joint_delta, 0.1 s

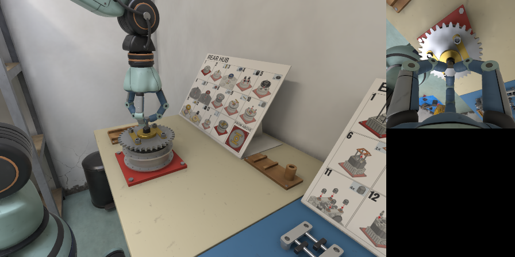R joints -3 -19 124 -1 64 66, 276 11 124, -2 0 -100, 45 -89 0, 14, tips 0 -15 132, 13 7 131, -13 6 131. Torso joints 126. Base. Camera 108 -483 345, 49 76 -42, 84 -54 1

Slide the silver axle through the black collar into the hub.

R500505506500489501486t500506497i492494494m509495494 B500500500
